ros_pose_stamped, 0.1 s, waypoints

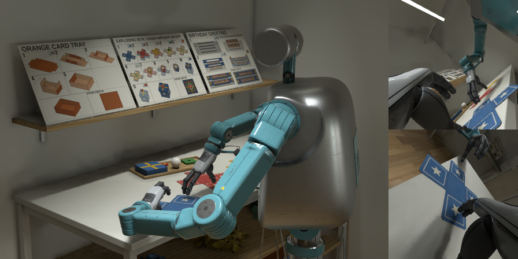R 410 -164 24, 13 -12 -98, 42 90 -5, 96, tips 15 -28 114, 21 121 115, 4 121 116. L 441 139 63, 1 -81 -59, 0 59 -81, 70, tips 16 -4 125, 21 -89 126, 4 -89 125. Base. Camera -190 1772 740, 30 -92 -24, -95 -31 1
right_pose: {position: {x: 0.4103, y: -0.1637, z: 0.0237}, orientation: {x: 0.214, y: 0.973, z: -0.044, w: 0.079}}
right_gripper: {position: 0.0960}
right_thumb: {thumb_x: 0.0151, thumb_y: -0.0275, thumb_z: 0.1143}
right_index: {index_x: 0.0211, index_y: 0.1213, index_z: 0.1145}
right_middle: {middle_x: 0.0042, middle_y: 0.1213, middle_z: 0.1157}
left_pose: {position: {x: 0.4407, y: 0.1386, z: 0.0626}, orientation: {x: -0.002, y: 0.891, z: -0.455, w: 0.003}}
left_gripper: {position: 0.0705}
left_thumb: {thumb_x: 0.0156, thumb_y: -0.0038, thumb_z: 0.1246}
left_index: {index_x: 0.0210, index_y: -0.0892, index_z: 0.1256}
left_middle: {middle_x: 0.0040, middle_y: -0.0893, middle_z: 0.1255}
base: {forward: 0.0000, left: 0.0000, turn_left: 0.000}

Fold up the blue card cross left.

right_pose: {position: {x: 0.4096, y: -0.1629, z: 0.0208}, orientation: {x: 0.216, y: 0.972, z: -0.043, w: 0.080}}
right_thumb: {thumb_x: 0.0151, thumb_y: -0.0282, thumb_z: 0.1136}
right_index: {index_x: 0.0211, index_y: 0.1215, index_z: 0.1144}
right_middle: {middle_x: 0.0041, middle_y: 0.1215, middle_z: 0.1156}
left_pose: {position: {x: 0.4412, y: 0.1381, z: 0.0588}, orientation: {x: -0.004, y: 0.890, z: -0.455, w: 0.004}}
left_gripper: {position: 0.0708}
left_thumb: {thumb_x: 0.0155, thumb_y: -0.0029, thumb_z: 0.1244}
left_index: {index_x: 0.0210, index_y: -0.0893, index_z: 0.1251}
left_middle: {middle_x: 0.0040, middle_y: -0.0895, middle_z: 0.1255}
base: {forward: 0.0000, left: -0.0007, turn_left: 0.000}
